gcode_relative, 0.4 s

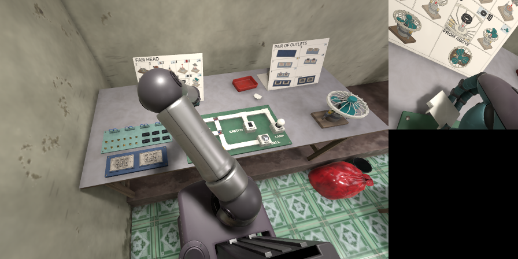R 606 45 905, -8 7 -99, 94 -31 -10, 30, tips 15 24 124, 23 72 125, 6 66 125, -10 43 56, -22 42 51. Base. Camera 12 141 1607, 54 -11 -84, -20 -98 0

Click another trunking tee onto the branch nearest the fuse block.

G91 G1 X-19.7 Y-66.0 Z-3.6 A0.7 B1.3 C16.4 S14.7
